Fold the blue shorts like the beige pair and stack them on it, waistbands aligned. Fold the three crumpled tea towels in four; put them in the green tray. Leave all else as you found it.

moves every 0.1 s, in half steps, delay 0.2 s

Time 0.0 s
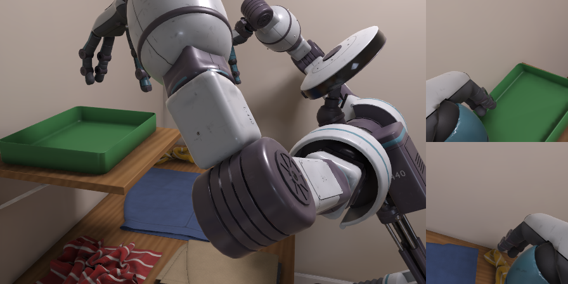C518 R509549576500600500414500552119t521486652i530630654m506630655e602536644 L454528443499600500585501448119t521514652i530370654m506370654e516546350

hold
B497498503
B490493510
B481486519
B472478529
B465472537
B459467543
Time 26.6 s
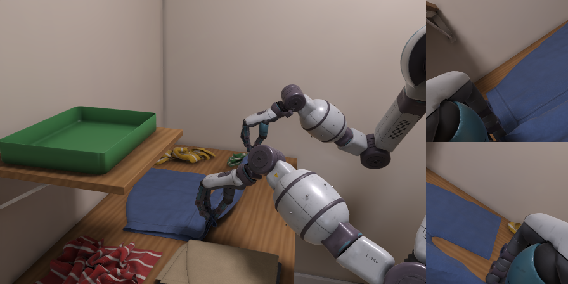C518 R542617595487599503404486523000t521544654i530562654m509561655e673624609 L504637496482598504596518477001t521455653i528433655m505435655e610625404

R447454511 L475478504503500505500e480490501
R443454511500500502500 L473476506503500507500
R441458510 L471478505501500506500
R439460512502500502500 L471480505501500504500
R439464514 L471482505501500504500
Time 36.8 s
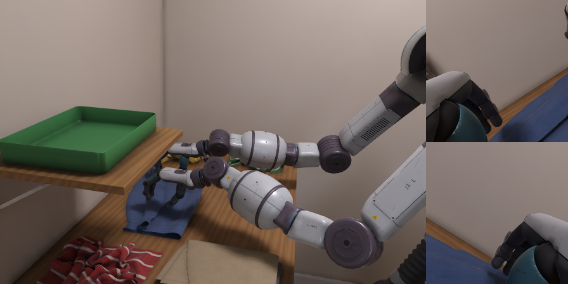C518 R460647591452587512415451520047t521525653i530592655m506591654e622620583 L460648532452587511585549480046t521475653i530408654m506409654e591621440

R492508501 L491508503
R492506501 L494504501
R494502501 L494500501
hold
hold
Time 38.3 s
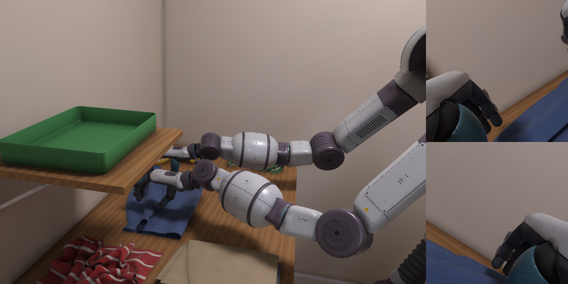C518 R451650591451587511416450519047t521524653i530592655m506591654e614615580 L452651533452587511585549480046t521475653i530408654m506409654e587618446

R471500505498500502500 L471498503
R469498503t501500500 L471498503e478482510
R469498505 L471500503
R469498503 L471498503
R471498505 L473498504
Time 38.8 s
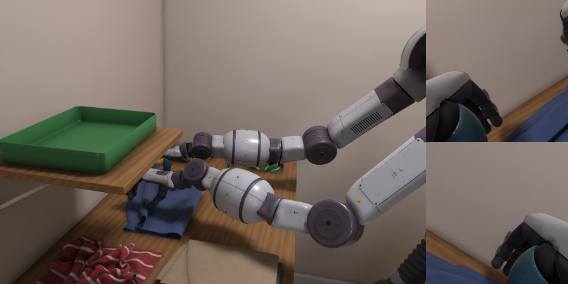C518 R443650593451586510416450519047t521524653i530592655m506591654e605609579 L444651534451587511584550480046t521475653i530408654m506409654e582614449

R471496503 L473496504
R471496503 L473496504
R473496504 L475496504
R477496504 L477496502
R481496503 L484498501
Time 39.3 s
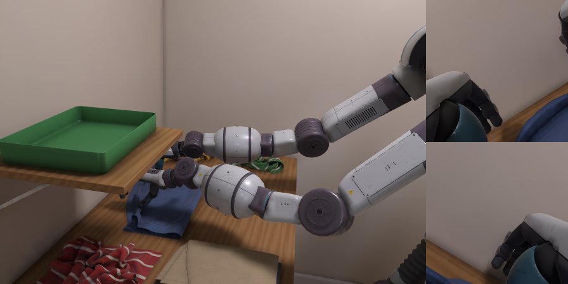C518 R434649594451586510416450519047t522524653i530592655m506591654e596601577 L436650535451587511584550480046t521475653i530408654m506409654e577609454

R488498500 L489498502
R494500499t499500500
Rt499500501
L500502500
hold
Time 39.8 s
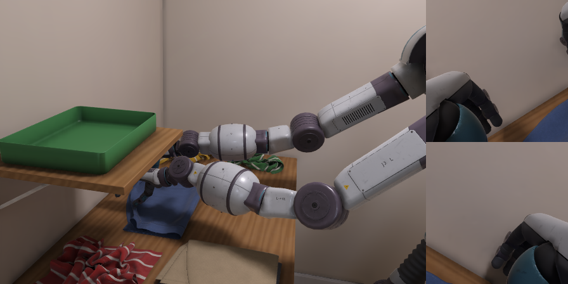C518 R430649594451586510416450520047t521524653i530592655m506591654e591596575 L433649536451587511584550480046t521475653i530408654m506409654e574606456

hold
Rt500500499
hold
hold
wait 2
R500498500t500499500m500501500 Lt500501500m500499500
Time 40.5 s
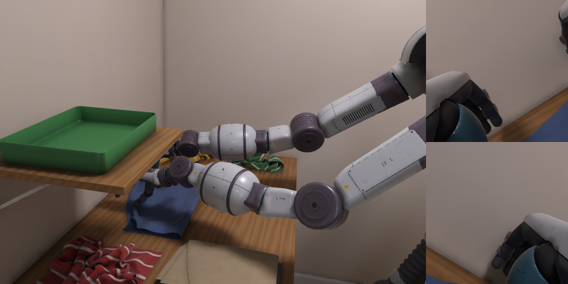C518 R430649594451586510416450519047t521524653i530592655m506591654e591596575 L433650536451587511584550480046t521475653i530408654m506409654e574606456

R500494502500500498500t500496500i500504500m500505500 L498494500t500504500i500496500m500496500
R498490502t500493500i500507500m500507500 L496490501500500498500t500508500i500493500m500493500
R496482501500500498500 L492482501501500496500
R496478499499500496500 L492480501499500496500t500504500
R496472499499502494500 L492474501499500496500
R496468499499500494500 L494470501499500494500
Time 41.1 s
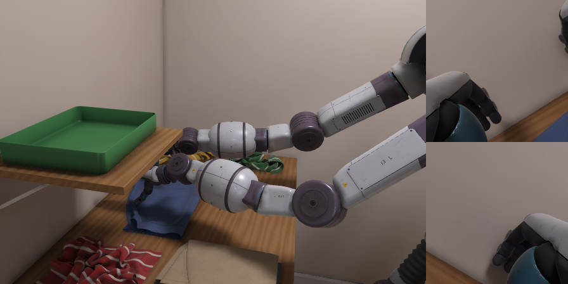C518 R430646594452587511415450519059t521519653i530598655m506598654e591595576 L432648536452587511585549480059t521481653i530403654m506403654e573605456

R498466500499498492500 L496464501499502494500
R500462502499496492500 L500462500497504491500
R506458503500488490500 L509460497496514489500
R513458504500476486500 L521458495494524489500e472472440
R524458502501470484500e507472568 L540458493492530487500
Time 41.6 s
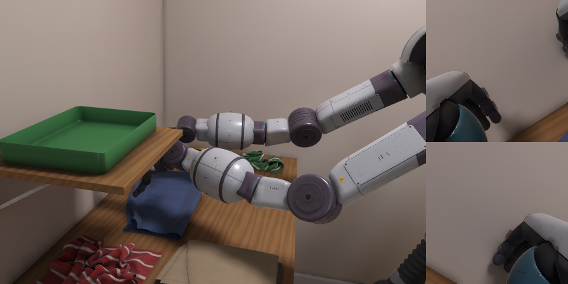C518 R429637594458590509412457518061t521517653i530599655m506598654e589592579 L431638536458590511587543477061t521483653i530402654m506402654e569601455

R532458501498468486500 L556456491492532485500
R541458499498468486500 L571460490494534485500
R547464498496466485500 L579462491494532485500
R549470496497468483500 L581462487494532485500
R497496495501506504500 L489494496501496504500 B500500500
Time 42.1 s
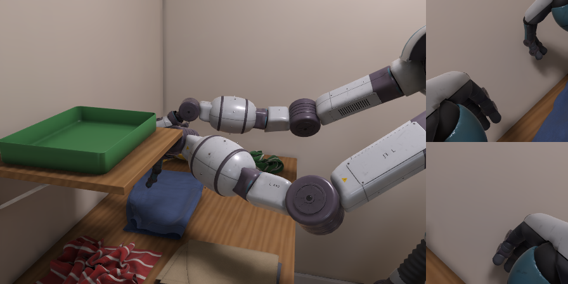C518 R438627594469595501405469494061t521517653i530599655m506598654e592587594 L446630536472595514582531451061t521483653i530402654m506401654e564596437

L485494495503494505500 B500500500
L483492495
hold
hold
L504500503500500500500
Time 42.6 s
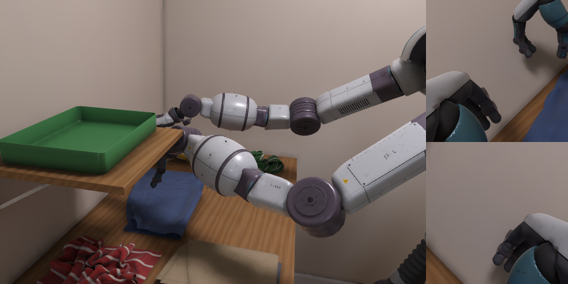C518 R438625594468595501405468493061t521517653i530599655m506598654e593586596 L447629536473595514581530450061t521483653i530402654m506402654e564596436

L507506505
L509512508
L509516510
hold
hold
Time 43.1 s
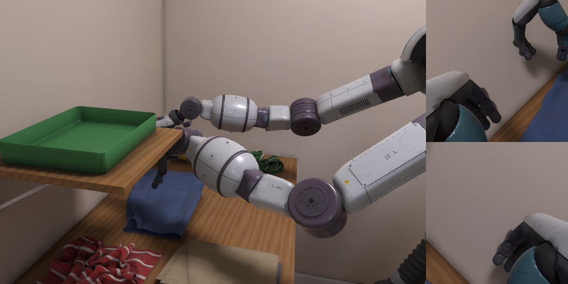C518 R438627594469595501405469493061t521517653i530599655m506598654e593587595 L448630537473595514582530451061t521483653i530402654m506402654e565597436

hold
hold
R502496500500498498500 L506502501
R508496501500494498500 L511502504500502500500
R513496504498490498500 L519504507
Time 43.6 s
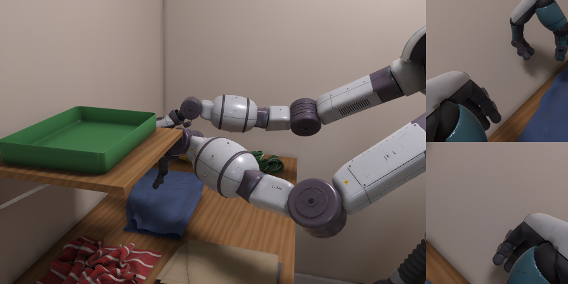C518 R438627594469595501405469493061t521517653i530599655m506598654e593587596 L449631538473595514581530450061t521483653i530402654m506402654e565597437

R518498503499488496500 L525502508500504498500
R522496502499484494500 L535506510500504498500
R526494500499482494500 L539506507502504498500
R530494501497480493500 L547508508502506498500
R533496499497478493500 L551504509500506498500
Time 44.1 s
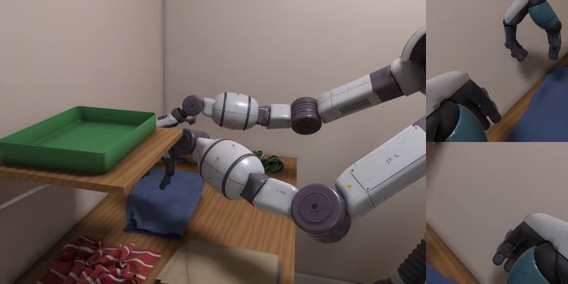C518 R443627595473596498405473483061t521517653i530599655m506598654e595586599 L456633540474595515580530448061t521483653i530402654m506402654e567600435

R535496498499476492500 L555502511498508498500
R535498496499476492500 L557500512499514496500
R534496492501474492500 L557498510497520495500
R537498488501474492500 L558498506495526493500
R538498488503474492500 L560496506493528493500
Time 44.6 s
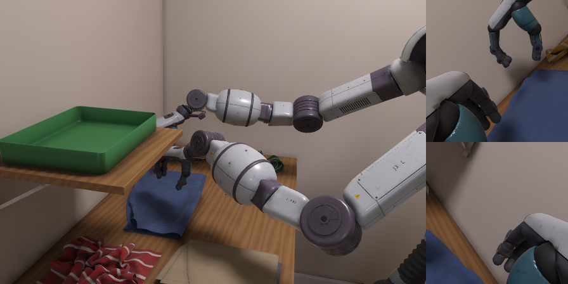C518 R452626594480598493409478464061t521517653i530599655m506598654e598586604 L470634543477596517576528441061t521483653i530402654m506402654e572604430

R538498488503476492500 L562494506493530493500e488476465
R537498486503474492500 L562494504493530493500
R537498484503474492500 L560490502493530493500
R536500482504474490500 L562492502495530491500
R536498482503474492500 L561492500493528491500
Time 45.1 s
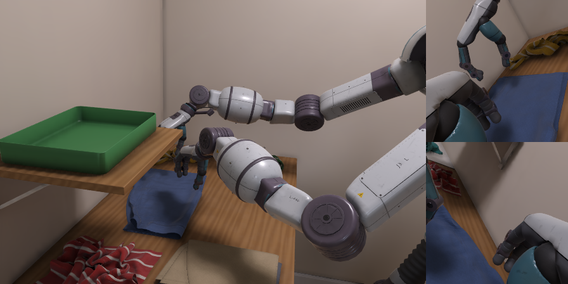C518 R463626590487599492419485443061t521517653i530599655m506598654e600585608 L486633544486598515560521422061t521483653i530402654m506402654e570600422

R532496481503476494500 L559490498493530495500
R532498479503476494500 L559490498491532494500
R532498479503476494500 L559490498490534496500
R532496479505476495500 L559490498490534496500
R532500479505476495500 L560490496490534496500
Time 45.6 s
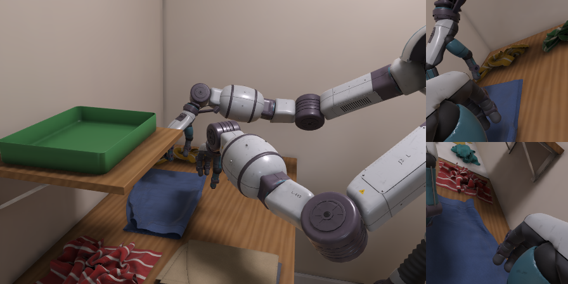C518 R472626585494600494434492425061t521517653i530599655m506598654e600585609 L503630544494599511537512408061t521483653i530402654m506402654e568596416

R530500479505476495500 L558488494491532494500
R528498480503478496500 L554488493492530497500
R525498482503480496500 L548490494492528497500
R523500486503482496500 L541492495492524497500
R518498487503486496500 L533492495494520497500
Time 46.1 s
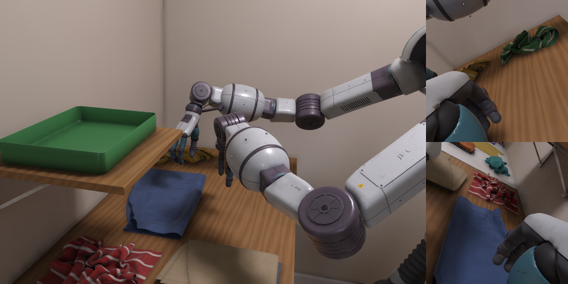C518 R480626580498600498449497414061t521517653i530599655m506598654e601585610 L517628543498600505512505401061t521483653i530402654m506402654e566592414

R514500490503490496500 L525494494496514497500
R509500493502492498500e497494506 L517494497496510497500
R505498497 L509496497
hold
hold
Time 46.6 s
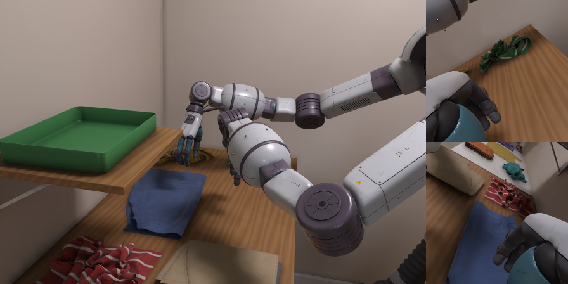C518 R485626577500600501461500408061t521517653i530599655m506598654e601584610 L526626542500600500495500400061t521483653i530402654m506402654e564590414

R500500500
R500502498t500499500i500501500m500501500 L502502502t500501500i500499500m500499500
R501512492500496500500 L507512507
R501522482500492500500 L512524514500498500500
R503536472498490500500m500501500 L518536523500496500500m500499500
R504544466498488500500 L524544528500496500500
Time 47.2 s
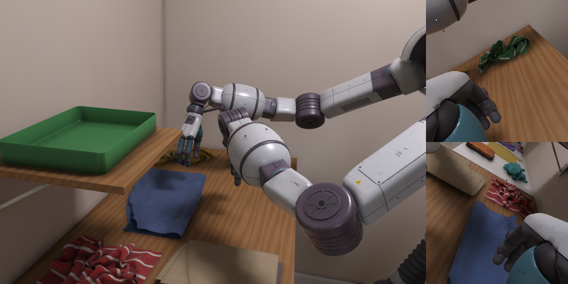C518 R485626577500600500461500408062t521517653i530599655m506599654e601584610 L526627542500600500495500400062t521483653i530401654m506401654e564591414

R504550464500486500500 L527550531500496500500e513522516
R502546464500486500500 L527550533500496502500
R502546462500486500500 L525548531502496502500
R504548464500486500500 L526550529502496500500
R503540470500488500500 L522542524500496500500
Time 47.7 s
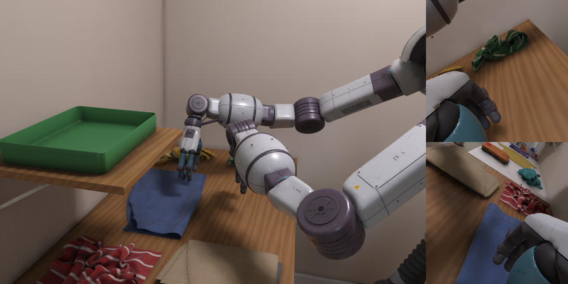C518 R486638568500600499472500404063t521517653i530599655m506600654e599588604 L532639550500600500498500400063t521483653i530401654m506400654e567596419

R502528478500492500500 L515528519
R502514488 L510516512500498500500
hold
hold
hold
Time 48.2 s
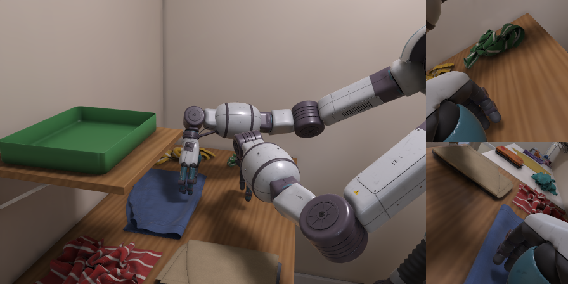C518 R486647561501600499481499402063t521517653i530599655m506600654e597590598 L537648555500600500501500400063t521483653i530401654m506400654e571601423

R500502500 B501500500
B508500500
B521500500
B537500500
B549500500
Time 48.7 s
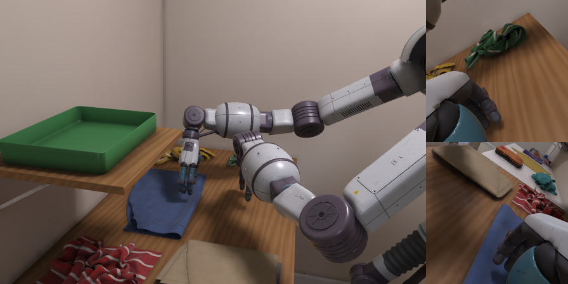C518 R486647561500600499481500402063t521517653i530599655m506600654e596590598 L537648555500600500502500400063t521483653i530401654m506400654e570602423

B557500500
B560500501
B558500501
B551500500
B540500500
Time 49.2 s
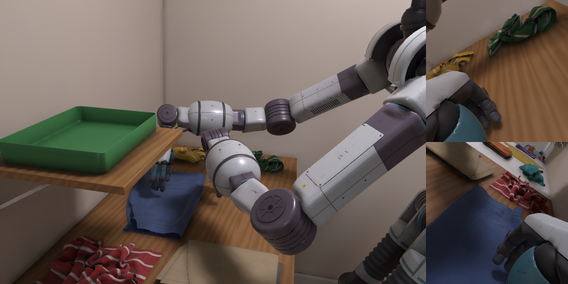C518 R460647567501600499481499402063t521517653i530599655m506600654e571590604 L511648561500600500502500400063t521483653i530401654m506400654e545602429

B525500500
B510500500
hold
hold
hold
